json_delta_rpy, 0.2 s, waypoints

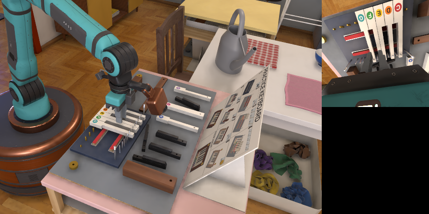R 750 -146 97, 0 0 -100, -13 99 0, 18. Camera 1153 -714 731, -32 70 -64, 88 47 8

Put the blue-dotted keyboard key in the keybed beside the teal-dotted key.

{"arm": {"position": {"x": 46.4, "y": 51.4, "z": 10.5}, "rotation": {"roll": 0.1, "pitch": 0.2, "yaw": 0.0}}}
